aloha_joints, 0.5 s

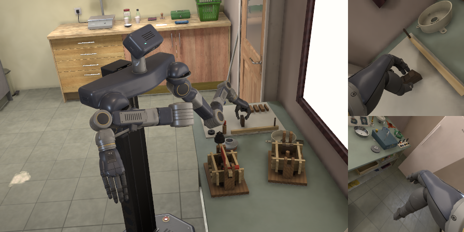R joints -11 106 65 121 -80 -96 -78, 322 -439 1151, 0 0 -100, 85 -53 0, 96, tips 15 -12 123, 21 106 124, 4 106 125, -13 107 122, -28 104 102. L joints 61 41 51 70 4 -85 -69, 187 700 846, 0 -1 -100, -79 -61 0, 31, tips 15 -24 124, 24 -70 126, 6 -70 126, -10 -40 66, -21 -39 59. Torso joints 609. Base. Camera 1069 -1013 1908, -57 67 -48, 79 62 -7
[1.056, 0.716, 0.882, 1.230, 0.068, -1.486, -1.206, 0.32, 0.015, -0.024, 0.124, 0.024, -0.070, 0.126, 0.006, -0.070, 0.126, -0.010, -0.040, 0.066, -0.021, -0.039, 0.059, -0.193, 1.849, 1.132, 2.112, -1.392, -1.682, -1.364, 1.00, 0.015, -0.012, 0.123, 0.021, 0.106, 0.124, 0.004, 0.106, 0.125, -0.013, 0.107, 0.122, -0.028, 0.104, 0.102, 0.609, 0.000, 0.000, 0.000]

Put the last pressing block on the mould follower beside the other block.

[1.055, 0.716, 0.882, 1.231, 0.068, -1.487, -1.206, 0.15, 0.015, -0.032, 0.124, 0.024, -0.059, 0.126, 0.006, -0.060, 0.126, -0.010, -0.040, 0.066, -0.021, -0.039, 0.059, -0.193, 1.849, 1.132, 2.112, -1.392, -1.682, -1.365, 1.00, 0.015, -0.012, 0.123, 0.021, 0.106, 0.124, 0.004, 0.106, 0.125, -0.013, 0.107, 0.122, -0.028, 0.104, 0.102, 0.609, 0.000, 0.000, 0.000]
